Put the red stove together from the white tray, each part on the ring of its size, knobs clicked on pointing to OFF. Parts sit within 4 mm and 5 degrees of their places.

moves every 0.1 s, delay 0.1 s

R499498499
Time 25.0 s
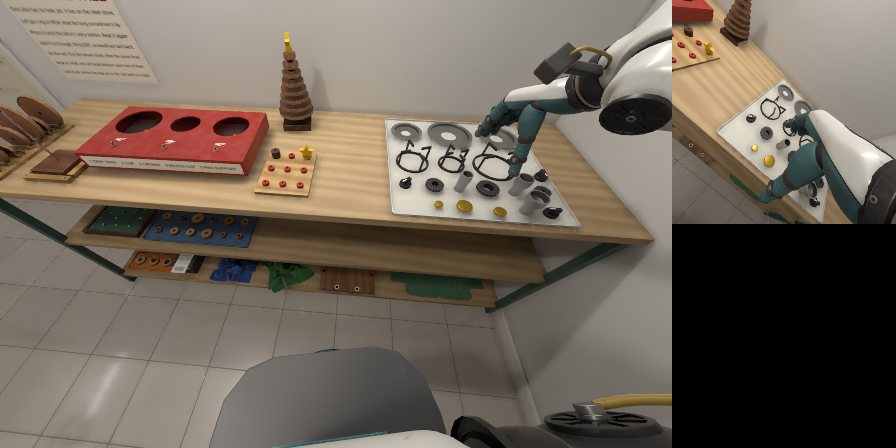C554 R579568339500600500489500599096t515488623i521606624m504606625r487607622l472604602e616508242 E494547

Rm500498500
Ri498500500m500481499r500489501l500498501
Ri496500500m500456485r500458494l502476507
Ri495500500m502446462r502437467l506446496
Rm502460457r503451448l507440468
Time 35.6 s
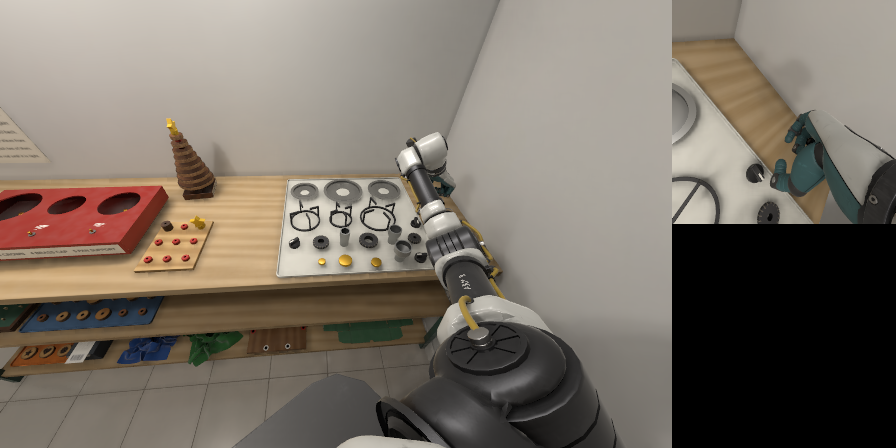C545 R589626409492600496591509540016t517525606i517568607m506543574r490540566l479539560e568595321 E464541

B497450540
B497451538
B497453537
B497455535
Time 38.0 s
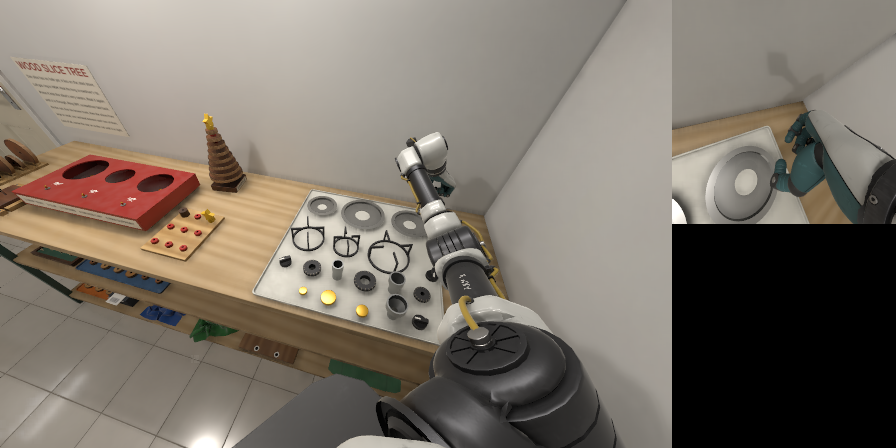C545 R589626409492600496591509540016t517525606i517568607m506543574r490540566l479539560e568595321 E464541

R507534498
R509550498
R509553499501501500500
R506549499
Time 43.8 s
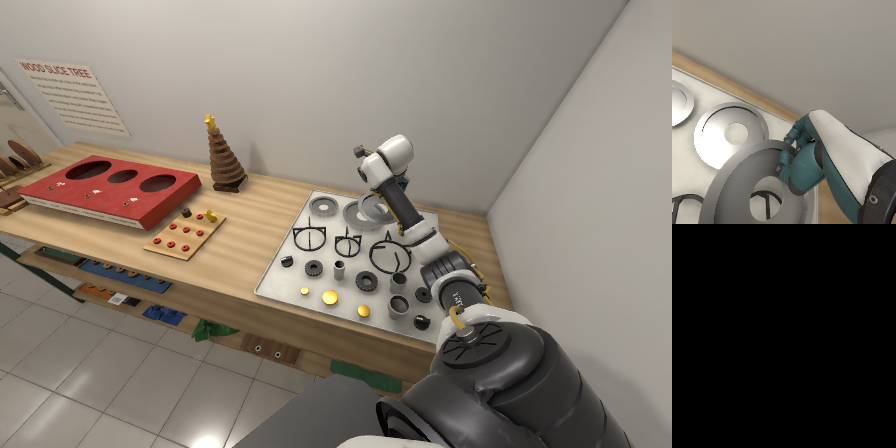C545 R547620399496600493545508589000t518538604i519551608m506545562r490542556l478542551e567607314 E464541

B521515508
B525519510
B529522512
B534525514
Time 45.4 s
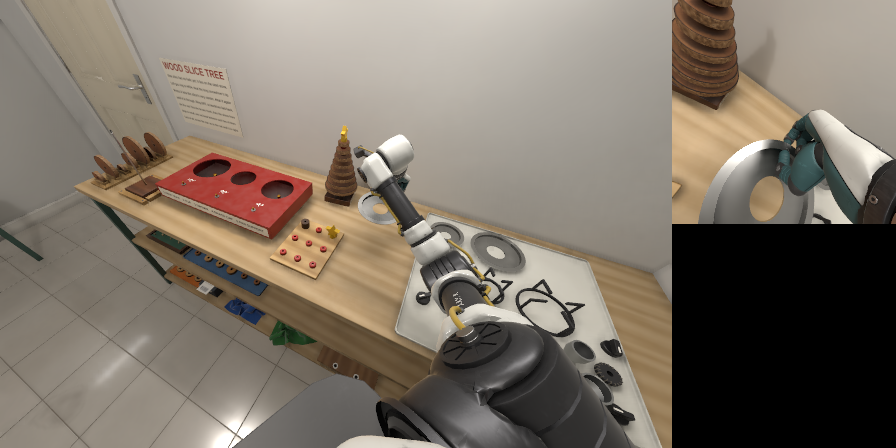C545 R548621399496600493545509589000t518538604i519551608m506545562r490542556l478542551e571607312 E464541

B552539521
B551538521
B550537520
B547535519
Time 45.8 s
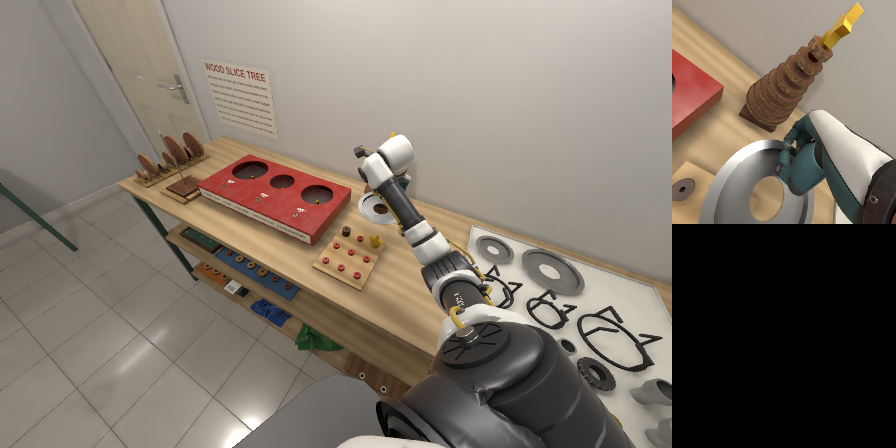C545 R548621399496600493545508589000t518538604i519551608m506545562r490542556l478542551e571607312 E464541

B544533518
B542532518
B539529516
B535526514
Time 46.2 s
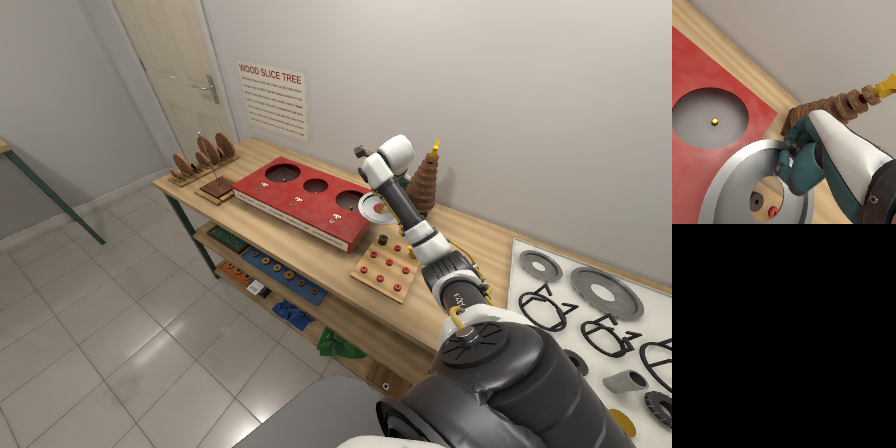C545 R548621399496600493545509589000t518538604i519551608m506545562r490542556l478542551e571607312 E464541

Rt503518490i506479480 B531523512
B527520511
B523517510
B518514508
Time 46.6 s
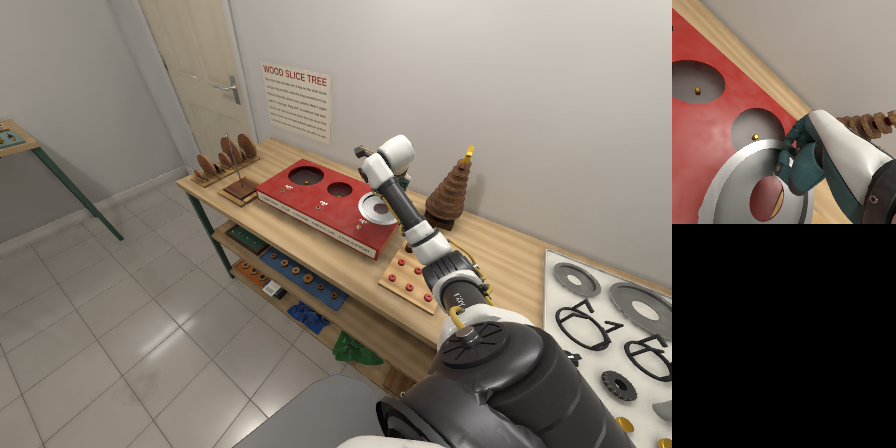C545 R548621399496600493545508589000t518538604i519551608m506545562r490542556l478542551e570606312 E464541

B513510505
B509506503
hold
hold
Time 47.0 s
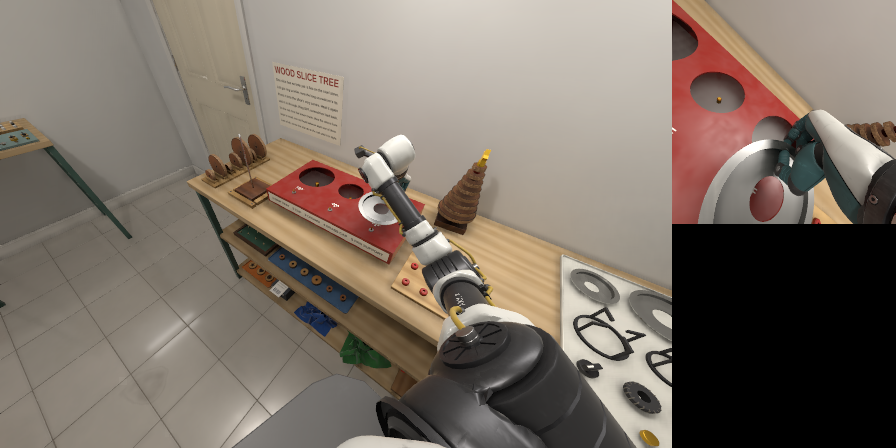C545 R549620399496600493545508589000t518538604i519551608m506545562r490542556l478542551e569606313 E464541

hold
hold
hold
hold
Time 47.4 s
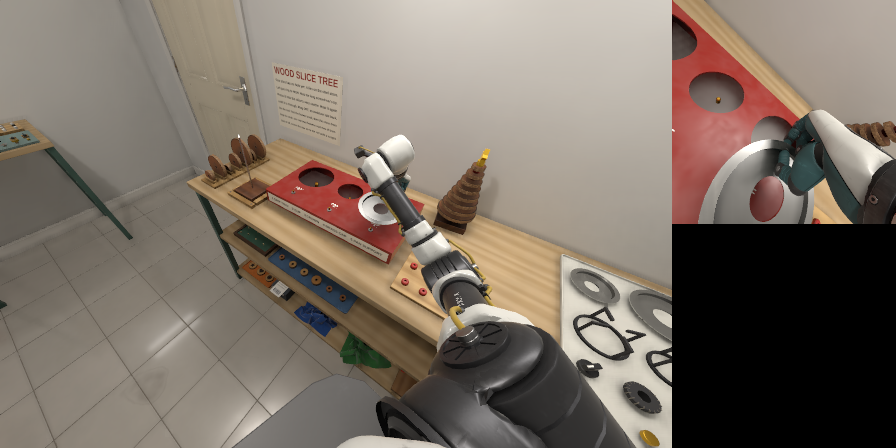C545 R548621399496600493545508589000t518538604i519551608m506545562r490542556l478542551e567607314 E464541

hold
hold
hold
R508498512
R517498527
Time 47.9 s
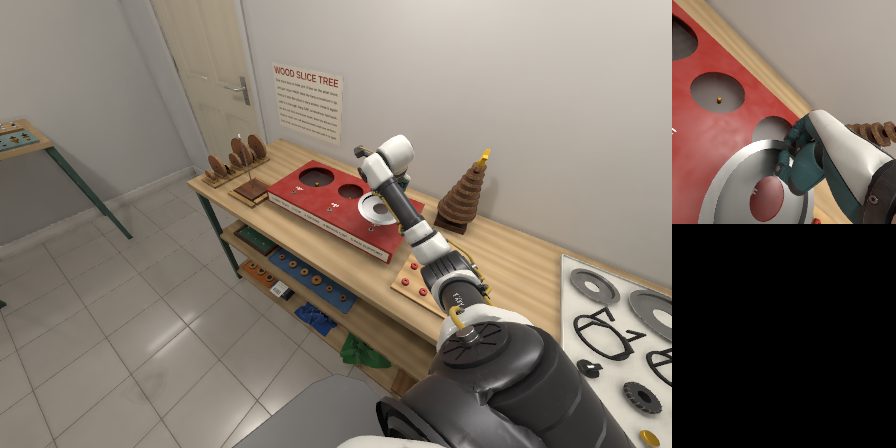C545 R548621399496600493545509589000t518538604i519551608m506545562r490542556l478542551e567607313 E464541

R526498542
R529498547500501500500
R529497546
R525497539
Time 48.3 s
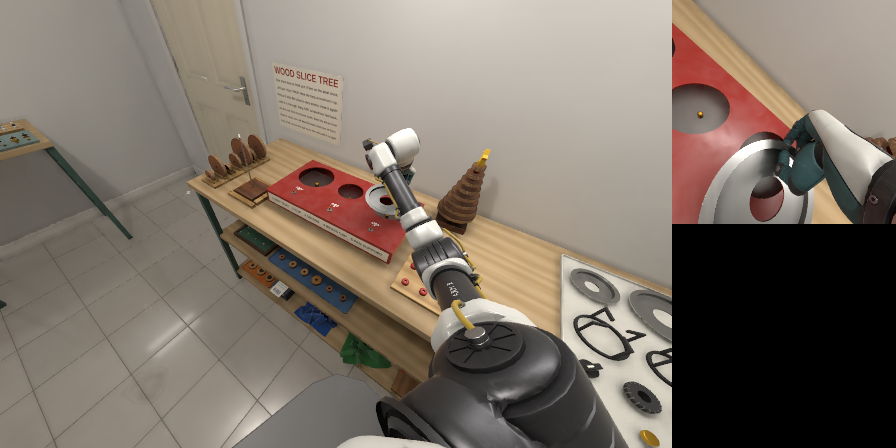C545 R555621410496600492545509589000t518538604i519551608m506545562r490542556l478542551e560601321 E464541

R516497524
R507497509
R501497500
hold
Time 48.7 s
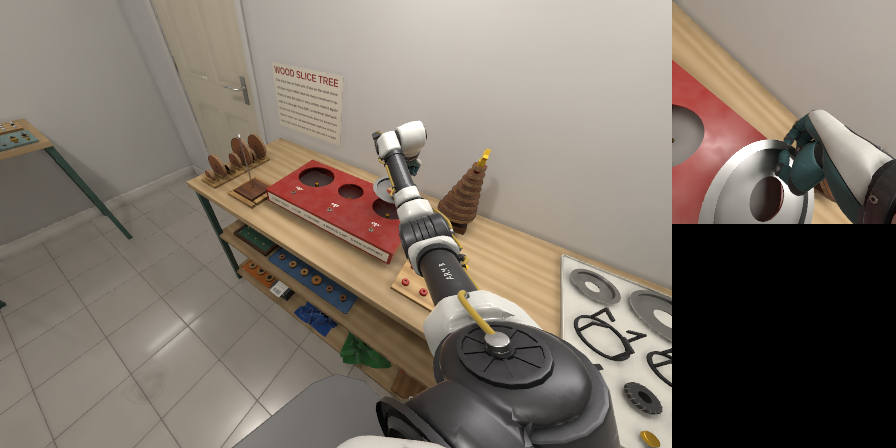C545 R563621424495600492545509589000t518538604i519551608m506545562r490542556l478542551e553592327 E464541

hold
hold
hold
R500496497
R500496496t503517491i506479479
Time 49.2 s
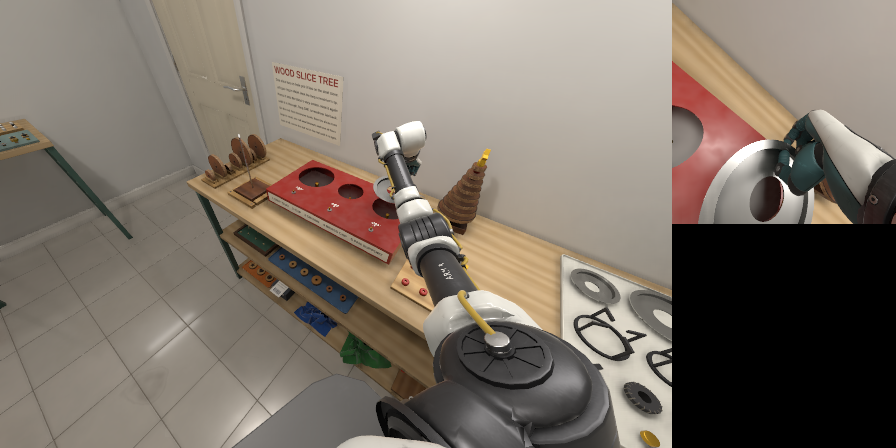C545 R563621424496600492545509589000t518538604i519551608m506545562r490542556l478542551e553592327 E464541

R500496496
hold
hold
hold
R499514494500500499500
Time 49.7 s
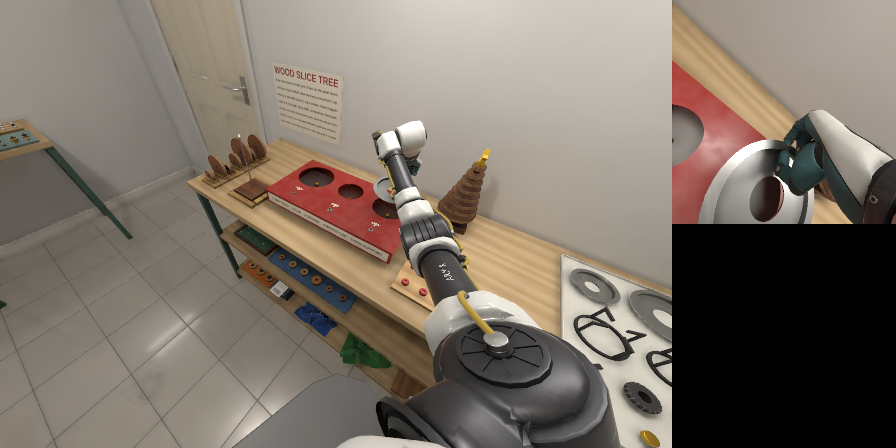C545 R563620423496600492545509589000t518538604i519551608m506545562r490542556l478542551e553592327 E464541

R498530491499500498500
R497541490499500498500
R498535494
R499525496
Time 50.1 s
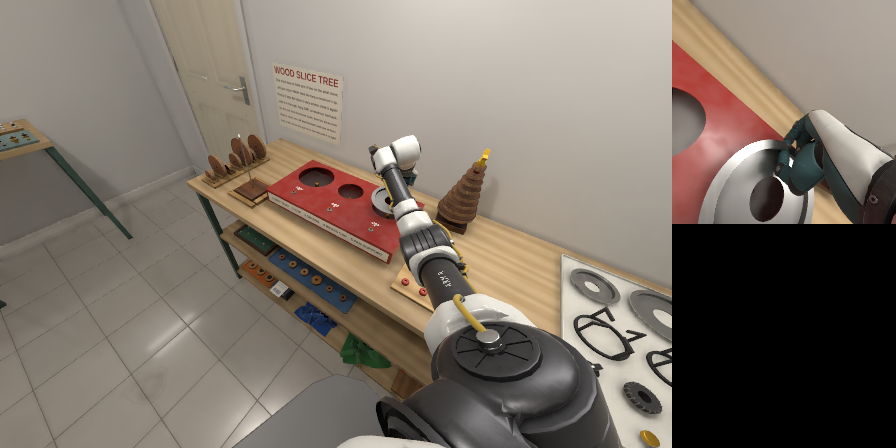C545 R562630422498600492546509589000t518538604i519551608m506545562r490542556l478542551e554597324 E464541

R500516498
R500507498
hold
hold
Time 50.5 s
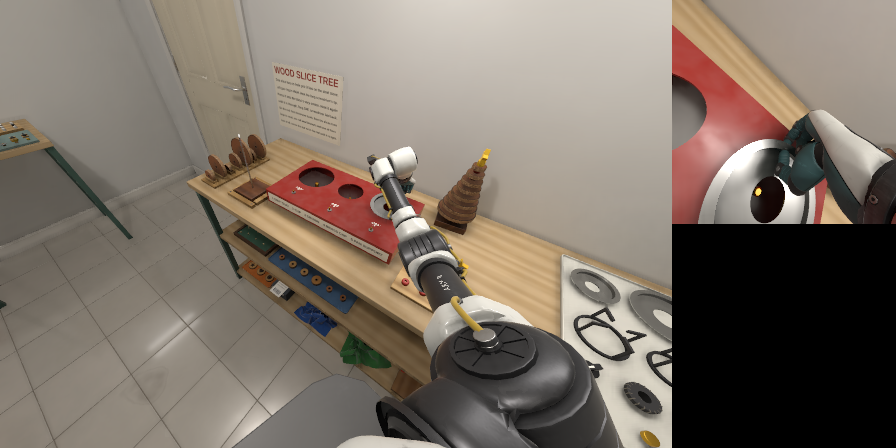C545 R562638421498600492546508589000t518538604i519551608m506545562r490542556l478542551e554600322 E464541

hold
Rt501509496i503487490
Rt500499500i500499500
Rt500498500i500502500
Rt500495500i499504500
Rt499489501i498514499m500500502r500499502l500499501
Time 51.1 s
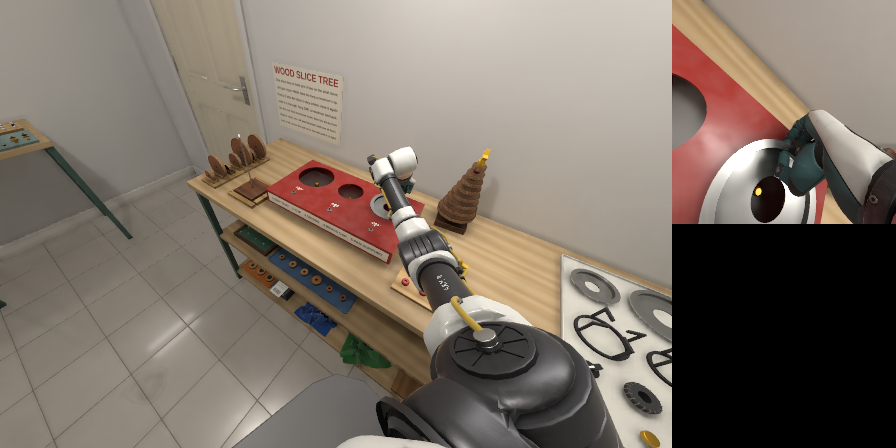C545 R562638421498600492546508589000t517537604i519553609m506545562r490542556l478542551e554600323 E464541

Rt499482502i498521498m500499506r500497503l500500503
Rt499489502i498520497m500498507r500498506l500499503
Rt500497501m500499508r500499504l501498506
Ri500500501r500500503
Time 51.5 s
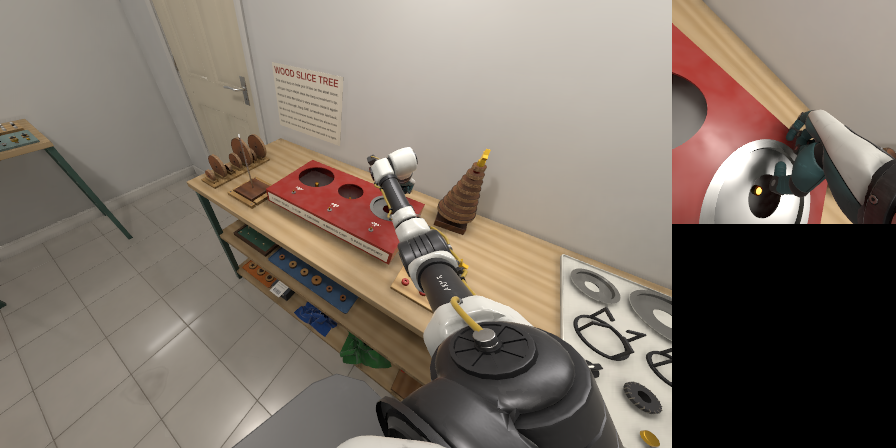C545 R562638421498600492546508589022t517521606i517573607m506544568r490540560l478541554e554600323 E464541

R500498498i500495502m500500504r500500502l500500503
Rr500500502l500500502
Rr500500502
Ri500499500r500500502
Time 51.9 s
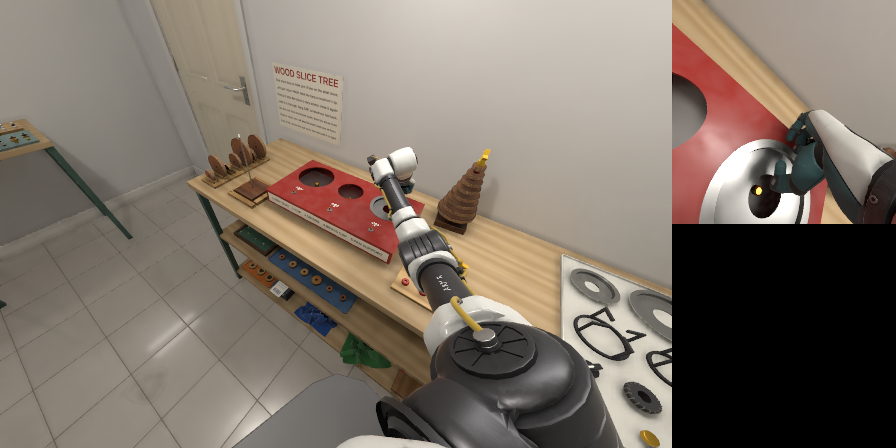C545 R562638421498600492546508589019t517523606i517572608m506543574r490540564l478539559e554600323 E464541

Rr500500502
hold
Rt500499500
R499497497
R498496495
R498496494
R498496494
